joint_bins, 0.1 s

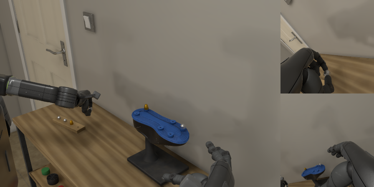R joints 38 38 -15 108 -77 53 -146, 461 -98 357, -21 95 -22, 93 27 25, 96, tips 15 -12 123, 21 106 124, 4 106 125, -13 107 122, -28 104 102. L joints 97 108 -113 124 19 -78 108, 307 617 145, 22 30 -93, -26 -90 -35, 4, tips 17 -34 106, 18 -60 108, 6 -45 63, -10 -43 56, -22 -42 51. Torso joints 302. Base. Camera 246 -622 785, 20 88 -43, 97 -24 -6

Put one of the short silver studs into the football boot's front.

128 128 128 128 128 128 128 255 128 128 128 128 128 128 128 128 128 128 128 128 128 128 128 130 117 130 135 128 111 139 0 128 128 128 128 128 128 128 128 128 128 128 128 128 128 128 128 128 128 128
